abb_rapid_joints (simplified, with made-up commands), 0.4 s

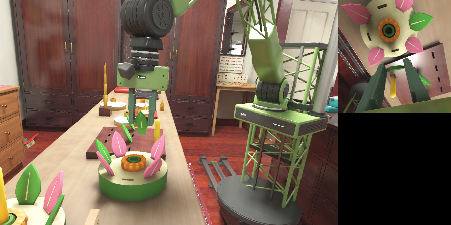R joints -13 44 86 1 49 -40, 940 200 915, 3 2 -100, 79 -62 1, 34. Torso joints 562. Base. Camera 1169 643 1077, -55 -79 -25, -83 56 7
MoveAbsJ [-12.6,43.5,85.5,0.8,49.1,-39.9], v10, fine, tool0;
g_MoveTo 34.3;
Set_torso [561.7];
Set_base [0.0,0.0,0.0];

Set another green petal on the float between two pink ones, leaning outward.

MoveAbsJ [-13.8,43.8,84.5,3.0,50.9,-57.6], v80, fine, tool0;
g_MoveTo 34.2;
